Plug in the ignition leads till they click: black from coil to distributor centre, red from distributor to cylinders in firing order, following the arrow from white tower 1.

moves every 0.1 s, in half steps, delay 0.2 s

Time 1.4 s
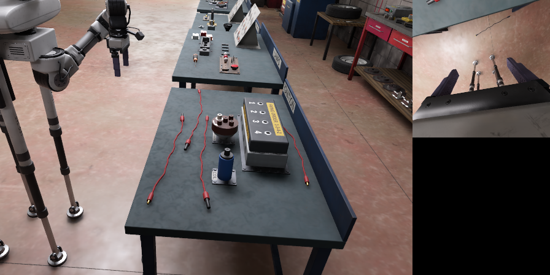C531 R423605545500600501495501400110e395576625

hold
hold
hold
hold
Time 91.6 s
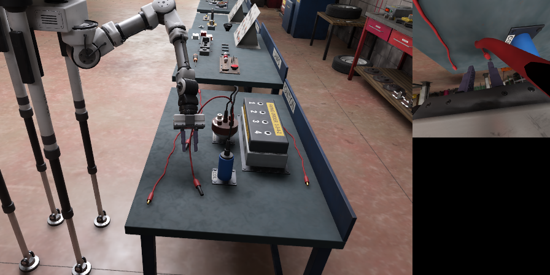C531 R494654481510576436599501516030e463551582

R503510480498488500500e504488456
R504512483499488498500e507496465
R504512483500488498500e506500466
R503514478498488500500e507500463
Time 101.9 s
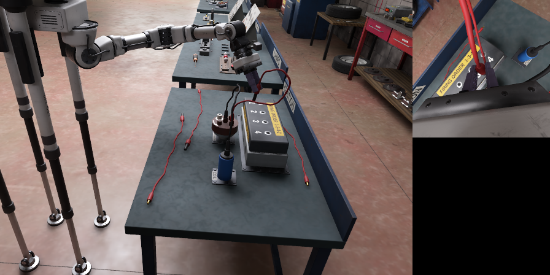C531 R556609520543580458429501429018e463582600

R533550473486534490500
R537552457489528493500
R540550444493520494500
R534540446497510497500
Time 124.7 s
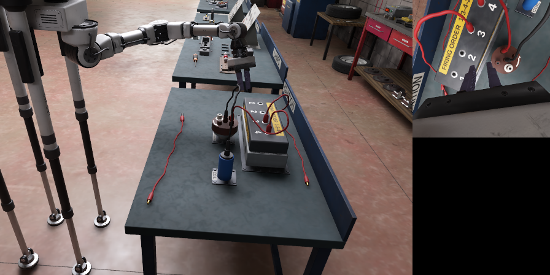C531 R548621554520593470416501445025e455579609

R494498507
hold
hold
hold
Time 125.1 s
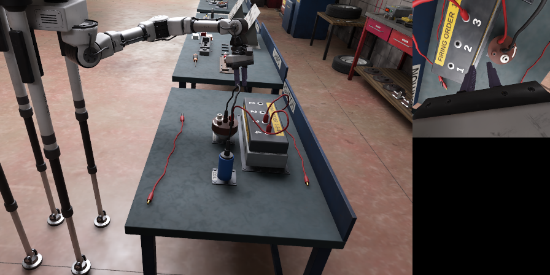C531 R545619557514597478416500445025e456575608

B501501500
B503505500
R500502500 B507511500
B511518500
B514524501
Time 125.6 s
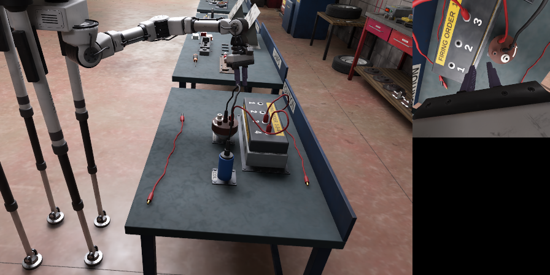C531 R545619558514597478416500446025e456575608

B517529501
B520533501
B523536500
B524539500
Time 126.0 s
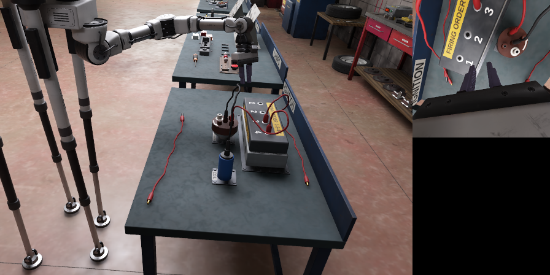C531 R552619568514597478416500445025e462576617

B526542500
B526544501
B527544501
B527543501
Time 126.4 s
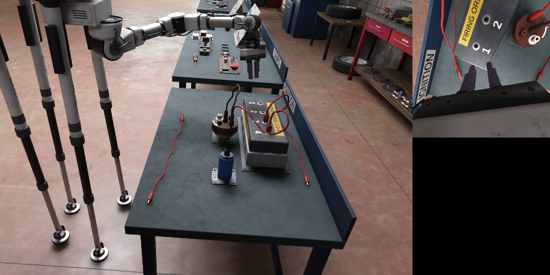C531 R563619584514597478416500445025e473576633

B526542501
B524540501
B522537501
B521533500
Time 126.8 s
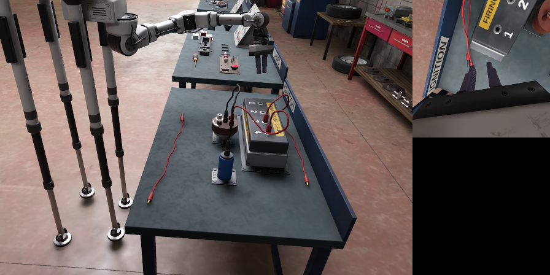C531 R575620602514597478416500445025e485576651

B518529500
B515524500
B511519501
B508513500
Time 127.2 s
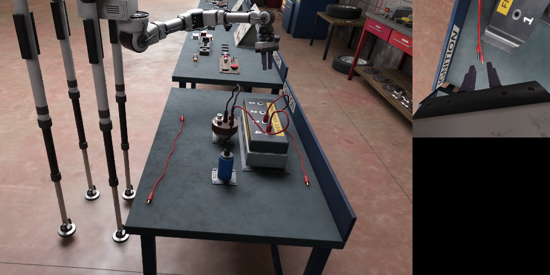C531 R584620616514597478417500445025e494576665

hold
hold
hold
hold
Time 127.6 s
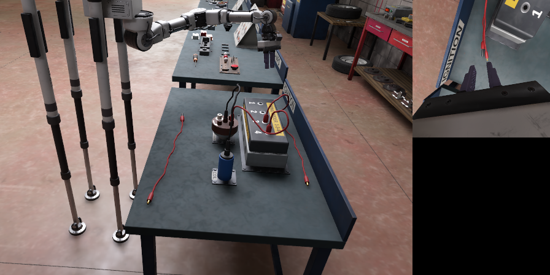C531 R587620620514596478417500445025e498576670

hold
hold
hold
R499512498505500503500
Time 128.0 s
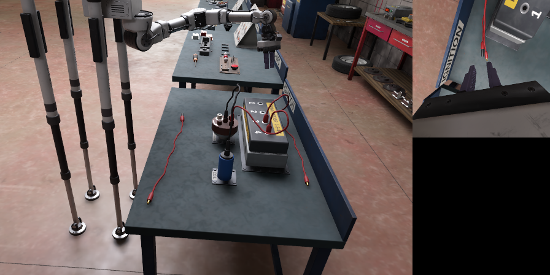C531 R587620620514597478417500445025e498576670

R499528496513500507500
R500546492520500513500
R500556490525500516500
R501564488528500519500
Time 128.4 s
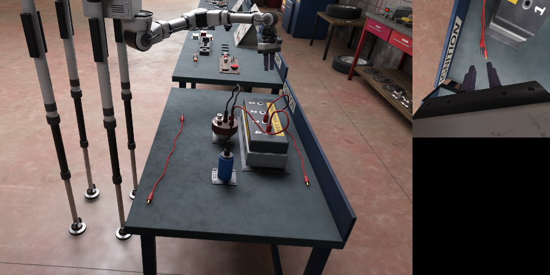C531 R587623619511598483417500445025e499576669

R501568488530500520500e542506436
R499568487532500520500e542508430
R499566487533502518500e540516427
R499566487533502518500e540524421
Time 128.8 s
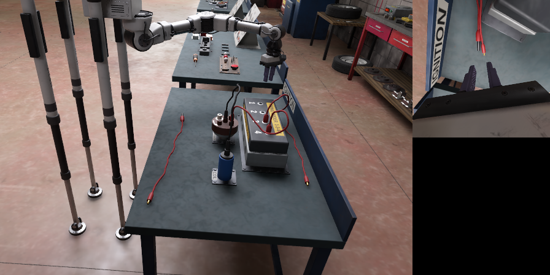C531 R587638617495600507417499445025e509578654

R498566489530500520500e536534418
R498562489528500519500e533536413
R498556489527500517500
R500542492522500511500
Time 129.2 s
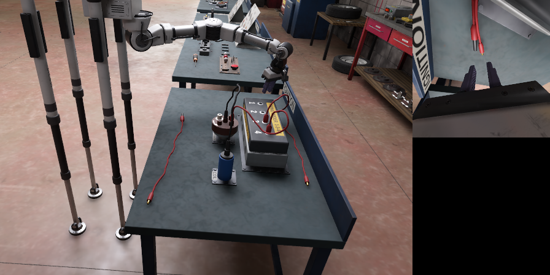C531 R586650615483595525416500445025e515582641

R499528494515500508500
R500514498
hold
hold
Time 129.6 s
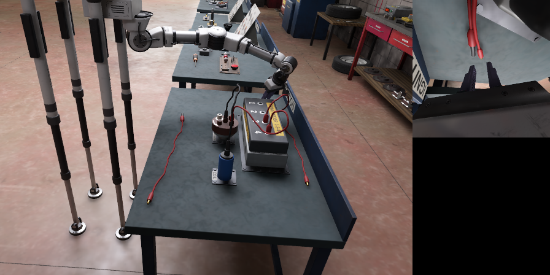C531 R586658613475589538416500445025e519589627

hold
R500500500
hold
R497508505500502500500
R488522514500504500500
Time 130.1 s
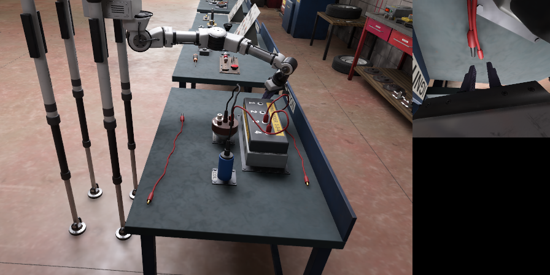C531 R586658613476589538416500445025e520589626

R482536524500506500500
R481544528498508500500
R481546526
R487544520
